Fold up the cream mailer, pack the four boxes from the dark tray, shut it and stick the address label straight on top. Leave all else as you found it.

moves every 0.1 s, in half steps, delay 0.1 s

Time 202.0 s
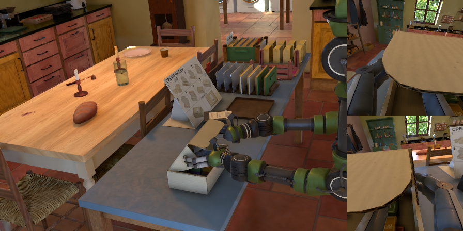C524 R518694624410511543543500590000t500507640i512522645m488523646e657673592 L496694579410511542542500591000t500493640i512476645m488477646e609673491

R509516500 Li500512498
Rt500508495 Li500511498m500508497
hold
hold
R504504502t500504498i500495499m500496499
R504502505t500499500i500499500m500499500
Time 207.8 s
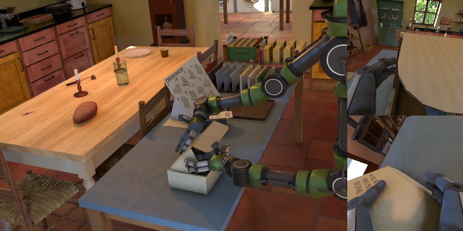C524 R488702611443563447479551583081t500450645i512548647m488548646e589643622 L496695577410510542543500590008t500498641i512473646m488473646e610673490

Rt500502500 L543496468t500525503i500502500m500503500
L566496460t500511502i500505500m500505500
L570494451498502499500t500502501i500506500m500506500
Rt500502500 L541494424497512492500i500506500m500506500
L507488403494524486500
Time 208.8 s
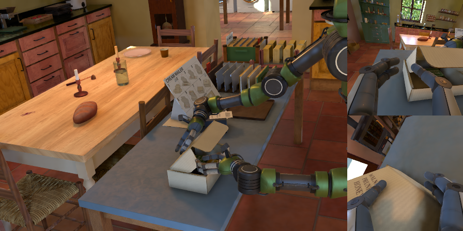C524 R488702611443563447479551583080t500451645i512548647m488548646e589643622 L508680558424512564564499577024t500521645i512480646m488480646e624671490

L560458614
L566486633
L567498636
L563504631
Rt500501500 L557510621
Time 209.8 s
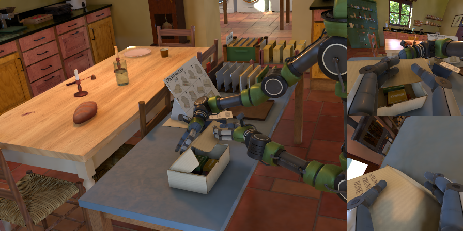C524 R488702612443563447479551583080t500451645i512548647m488548646e589643622 L528677601427508568568499573024t500521645i512480646m488480646e613672484

L502500501
hold
hold
hold
R503498499500502500500t500501501 L497514496504504505500
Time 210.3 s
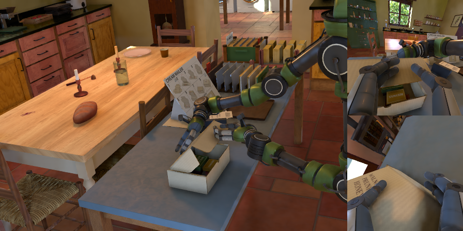C524 R488702611443563447479551583079t500451645i512548647m488548646e589643622 L528677601428508569569499573024t500521645i512480646m488480646e613672484

R504498497500506500500 L493530492507506508500
R505498498502504501500 L493540492508504511500
R506498497504498500500 L497540494508502511500
R504500497506494501500 L499538497m500499501
R504500497506492501500 L498536499502500501500
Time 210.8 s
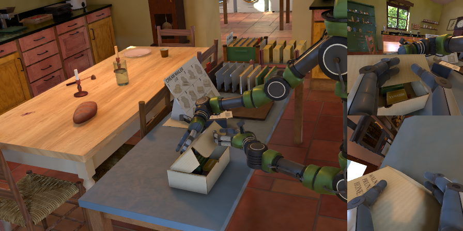C524 R489702611442563449480550584079t500452646i512548647m488548646e591645621 L527683600429500571571500571023t500521645i512480646m488482646e612672486

R504500497506492501500 L495534502495500493500m500498501
R504500497506492501500 L492532503488500485500m500497501
R505500496506494501500 L490526506482500477500
R506500497506494501500t500500499 L489524508482500475500
R506502497509492500500 L490524506482500477500m500496502
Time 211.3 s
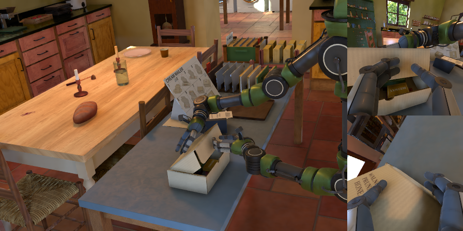C524 R489702611444565449475546585078t500452646i512548647m488548646e590644621 L526690601430511570571498571023t500521645i512480646m488482646e611672487

R506504497511490501500 L494528503487500482500m500495502
R507504495512490502500t500499500 L499530502490500488500i500499501
R510506494512490502500 L503530499
R510508494513490500500 L505530498i500496502
R509508496513490500500 L509528496i500494503m500500499
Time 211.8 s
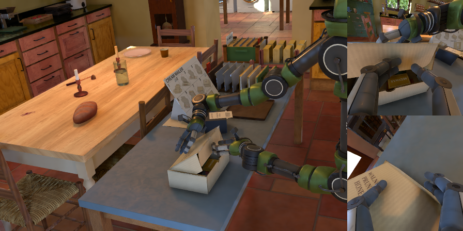C524 R489702611446568450470540587078t500452645i512548647m488548646e589643621 L525697601431524569570497571023t500521645i512485645m488478648e610673488

R509508496513490500500t500498500 L511526497i500492504m500502499
R509508496511492501500 L512522495i500491504
R509506496509494500500 L508514497i500490503
Li500490503
Li500489503
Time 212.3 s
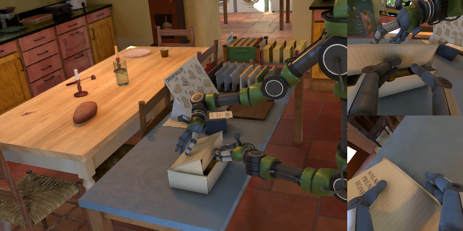C524 R490703610448572453466533588079t500452645i512548647m488548646e589643620 L527702600432524569570497571022t500521645i512484646m488479647e611672487

Li500489503
Li500488503
Rt500498501 L498498499i500488503
R510506498506498501500 L504498497i500487503
R514508498511498501500 L510496494i500487503
R514510498515492501500t500498500 L518494491i500488503
R513512497518486500500 L523488487
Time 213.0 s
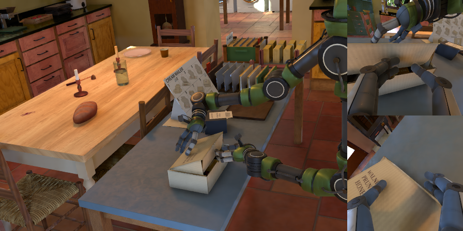C524 R490703610448573455466531589081t500450646i512548647m488548646e591646619 L529702599432524569570497571025t500521645i512479647m488480647e612672486

R510514498521482502500t500501500 L522482475
R508518497523484503500t500503500 L521478464i500493502
R510518498523486503500 L518474456
R508514497522490505500t500504500 L518474456i500499500
R505508498522494505500t500505500 L515480467i500507498
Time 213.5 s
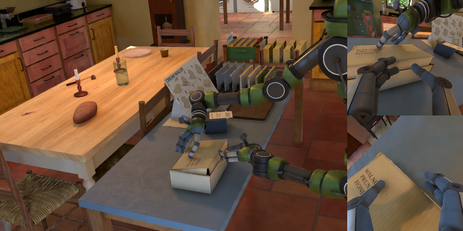C524 R491705610451577460457518588083t500448645i512548647m488548646e590645617 L533698593432524569570497571029t500521645i512471649m488480647e619671479

R506510497518498505500 Li500508498
R504508497516500504500t500505500 Li500507498
R503508499t500505500
R502506501508500502500 L502500501
R502508501
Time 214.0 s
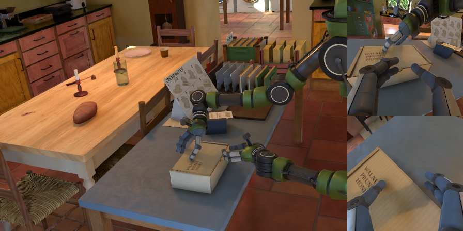C524 R492705610450580467455508589081t500450645i512548647m488548646e592648615 L535696590432524569570497571025t500521645i512480647m488480647e620670478

Rt500505501
Rt500506501
hold
R501504503t500508500i500496500m500495500 L498498499499500497500t500505501i500495500m500496500
R498480508t500513500i500488500m500488500 L478494495489496490500t500513501i500487500m500487500
R499452515i500488500m500488500 L454486492481492481500t500521500i500479500m500480500
R510428521t500512500i500488500m500488500 L434480488472488472500t500525500i500475500m500475500
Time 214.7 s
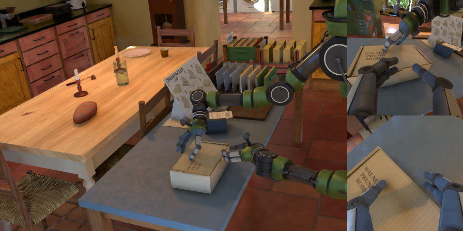C524 R492704610450580468455508589066t500458645i512541647m488541646e592648615 L533696589432528568570497572040t500529646i512472647m488472647e619671480

R530422525504500502500t500512500i500488500m500488500 L424476486467486467500t500523500i500477500m500477500
R559426535510498507500t500512500i500488500m500488500 L421478484464484466500m500485499
R584434546519496515500t500512500i500488500m500488500 L419478483462484465500t500507499m500492499
R609454554533496524500t500503499i500497499m500497499 L419478483463484463500
R625472558543496531500t500512496i500490497m500490497 L419478483463484463500
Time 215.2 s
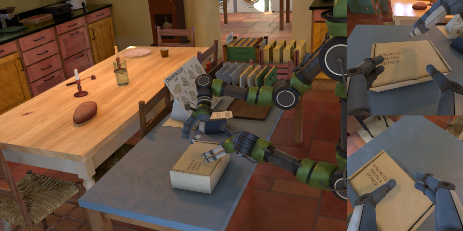C524 R501689618445580474454498589031t500475645i512524647m488524647e605658614 L516693586437559550562500579092t500555646i512447647m488447647e605673493

R634484563548496534500t500502500i500498500m500499500 L418478485463484463500
R636488563550496535500t500511497i500491498m500491498 L418478485462484465500
R634490563551494533500t500498502i500500501m500501501 L418478485462484465500
R632490566550490530500t500505499i500496499m500496499 L418480485464484466500
R625490576550486526500t500496502i500503501m500503501 L421480486466486466500
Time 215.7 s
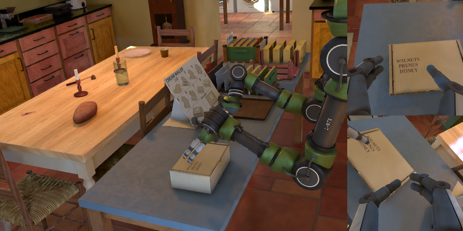C524 R529685632427568499457456579018t500482644i512518645m488518645e635671605 L498689582452585523553507584092t500555645i512446647m488446647e580668510

R616492589549482523500i500502501m500502501 L430480487468488470500
R596496606547478518500 L454484490479492480500
R576498618544474511500t500498501m500501501 L478492495489496490500
R552500630542472506500 L496498498
R531502635538472501500
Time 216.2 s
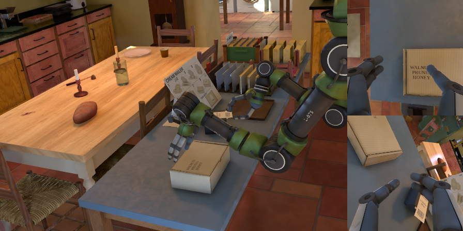C524 R551683654417556508456427552023t500479645i512519646m488520646e644672602 L487686580467594505549513586092t500555645i512446647m488446647e566661519

R515504641536470496500
R505504642532468490500
R500502644529464483500
R498500639524464481500
R498498621520468483500 L501498498
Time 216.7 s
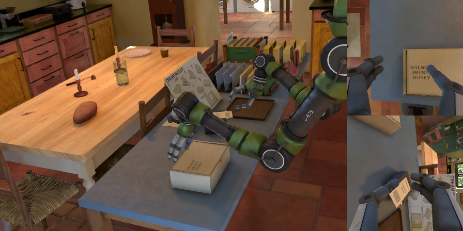C524 R553684684419559501443421520024t500479646i512519646m488520646e633666623 L487687580467594505549513586092t500555645i512446647m488446647e566661519

R499498598518474487500
R500498561513484493500
hold
hold
hold
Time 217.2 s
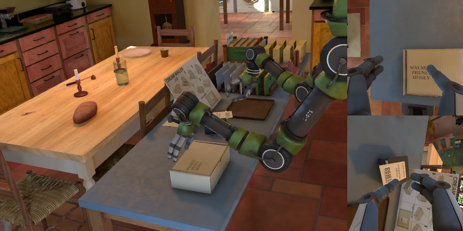C524 R553685701424564494435424504024t500479646i512519646m488520646e628660634 L487686580466594505549513586092t500555645i512446647m488446647e566661519

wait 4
R499498497
hold
hold
R504520497500500496500
R506544497500500491500
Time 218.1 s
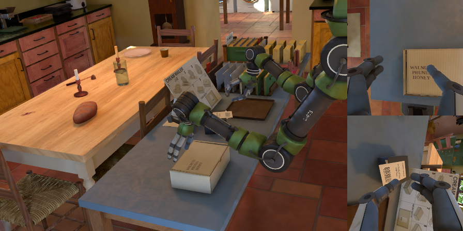C524 R553685701424565495435424504024t500479646i512519646m488520646e627660634 L487686580466594505549513586092t500555645i512446647m488446647e566661519

R509568496499500488500
R510578498497500487500
R505578498
R498568499
R490554497
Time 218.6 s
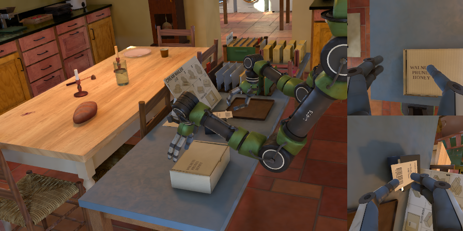C524 R554700701429570494430429504024t500479646i512519646m488520646e627661633 L487686580466594505549513586092t500555645i512446647m488446647e566661519

R485542499
R476524499
R471510499
R478500500
hold
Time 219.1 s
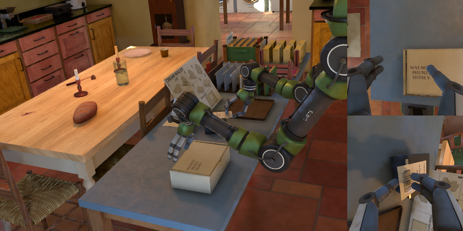C524 R550707701429570494430429505024t500479646i512519646m488520646e625660634 L487686580466594505549513586092t500555645i512446647m488446647e566661519

hold
hold
hold
hold
R502494496t500505500i500496500m500495500
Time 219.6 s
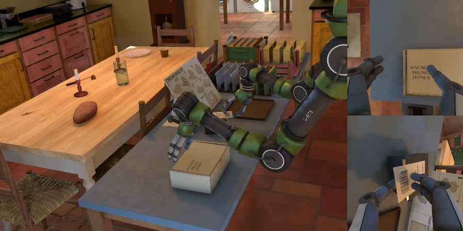C524 R549707701429570494430429505024t500479646i512519646m488520646e625659634 L487686580466594505549513586092t500555645i512446647m488446647e566661519

R504490497
R504488497t500505500i500496500m500495500
R505488498t500505500i500496500m500495500
R504490497t500505500i500496500m500495500
R504490497t500505500i500496500m500495500
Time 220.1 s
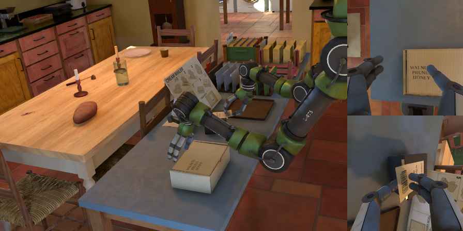C524 R549705701429570494430429505011t500486646i512514646m488514647e625660634 L487686580466594505549513586092t500555645i512446647m488446647e566661519

R502490496t500505500i500496500m500495500
R501490498t500505500i500496500m500495500
R499490497t500505500i500496500m500495500
R498490499t500504500i500496500m500495500
R496488498i500496500m500499499
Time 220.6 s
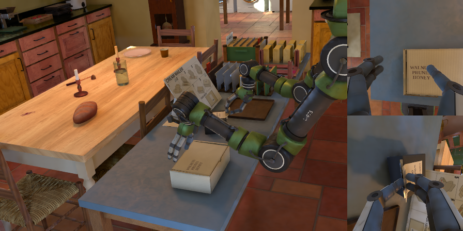C524 R549704701429570494430429505000t500492646i512509646m488508647e625660634 L487686580466594505549513586092t500555645i512446647m488446647e566661519

R496486498i500499500m500497499
R499476497t500507496i500497498m500494497
R501468498t500511494i500493496m500490496
R499462497t500514493i500490496m500488495
R496460498501500503500
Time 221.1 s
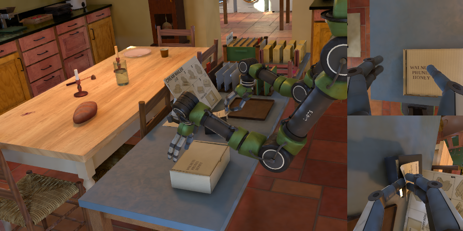C524 R549700701429570494430429505000t500494645i512508646m488507647e624659634 L487686580466594505549513586092t500555645i512446647m488446647e566661519

R494462499501500507500t500510495i500492497m500491496
R492462498501500507500t500508496i500493497m500493497
R489462499500500509500
R488460498500500509500
R492454498501500512500
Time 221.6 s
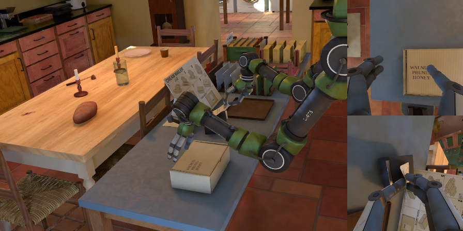C524 R547692701426567494433426504000t500494645i512508646m488506647e624659635 L487686580466594505549513586092t500555645i512446647m488446647e566661519

R499448497502500514500
R504442497502500517500
R504442497502500517500
R504458497500500513500
hold
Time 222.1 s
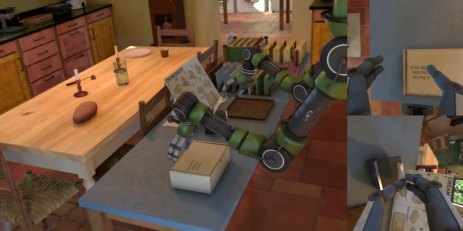C524 R546680701419558495441419503000t500494645i512507646m488506647e626659635 L487686580466594505549513586092t500555645i512446647m488446647e566661519

hold
hold
R508474488501500507500
R516454472503502513500
R521456432503506515500
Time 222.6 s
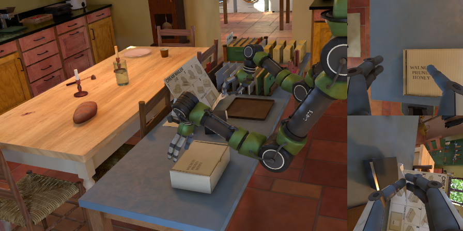C524 R547677701417555495445417504000t500494645i512507646m488506647e627660634 L487687580467594505549513586092t500555645i512446647m488446647e566661519

R518474390503510513500
R514492359502512510500i500492497m500492497
R514498347503512508500t500510496i500491496m500491496
R512502346501512507500t500511495
R509504347501512507500i500490495m500490495
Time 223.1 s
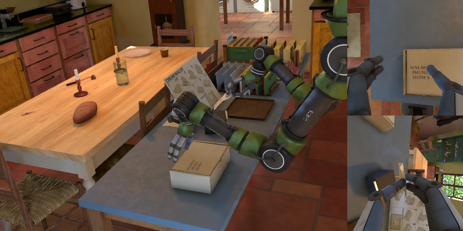C524 R550673676413548503452413506000t500494645i512507646m488506647e638670611 L487686580466594505549513586092t500555645i512446647m488446647e566661519

R499506349501512507500
R488506352501512507500
R472508357501512507500
R457510365501512507500
R439512374501512507500t500510496i500492497m500492497
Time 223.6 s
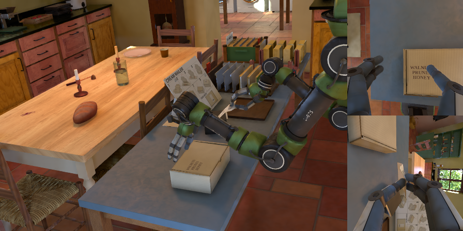C524 R547674644411544513457410510000t500494645i512507646m488506646e653673593 L487686580466594505549513586092t500555645i512446647m488446647e566661519

R427512384501512507500t500511495i500491496m500491496
R417512390499512506500
R412514396500512504500i500490495
R408514399502512505500
R410512400502510505500
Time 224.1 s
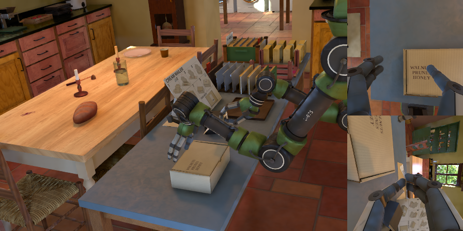C524 R530677620411540522462409513000t500494645i512507646m488506647e649673594 L487686580466594505549513586092t500555645i512446647m488446647e566661519

R420510411502510505500
R435508426500508504500
R460504455
Rt500508497i500493497m500493497
R498500495
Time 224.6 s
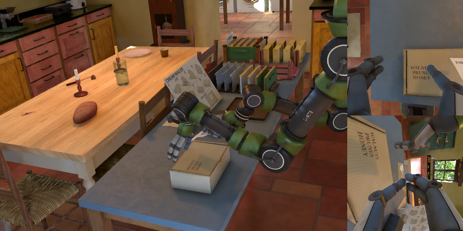C524 R515679604412537528466407515000t500494645i512507646m488506647e639672593 L487687580467594505549513586092t500555645i512446647m488446647e566661519

hold
hold
hold
hold
R504498502
hold
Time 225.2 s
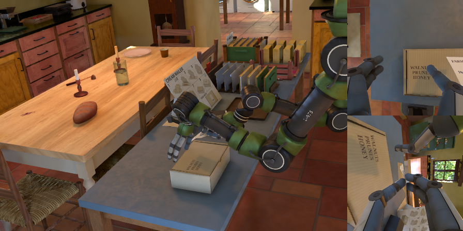C524 R515680604412537528465407515000t500494646i512507646m488506647e639672593 L487687580467594505549513586092t500555645i512446647m488446647e566661519

R504500502
R502500501
hold
hold
R499518502499502497500
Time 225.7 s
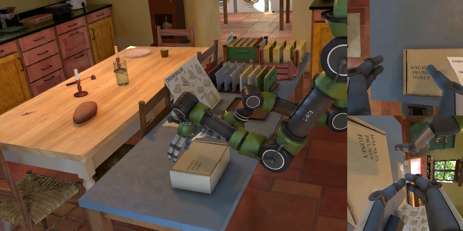C524 R515680604412538528465407515000t500494646i512507646m488506647e639672593 L487686580466594505549513586092t500555645i512446647m488446647e566661519

R496538503498502495500
R494550503497502494500
R495550502497502494500
R496540500
R500532500
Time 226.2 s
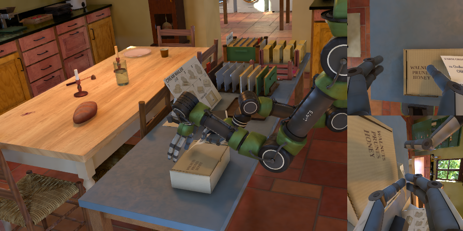C524 R514689605414542529462409517000t500494646i512507646m488506647e639672593 L487687580467594505549513586092t500555645i512446647m488446647e566661519

R504524497498500495500
R509522496496500491500 L504500502
R512520495492500485500 L509510522497500496500
R511520497490500479500 L514524543494500490500
R508520497487500473500 L520534562491500486500
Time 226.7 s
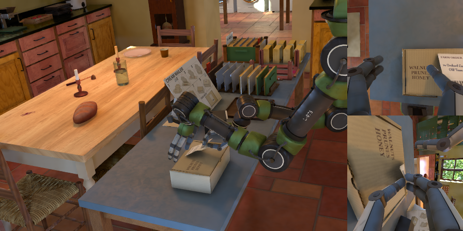C524 R515695604417549527455413521000t500494646i512507646m488506647e637672594 L488688583469595504549513586092t500555645i512446647m488446647e565660521

R507520499485500468500 L521538569491500486500
R505518498484500465500 L521540569491500486500
R504516497484500465500 L520542562493500487500
R504510497488500476500 L515542546
R503504499 L512542529498500495500
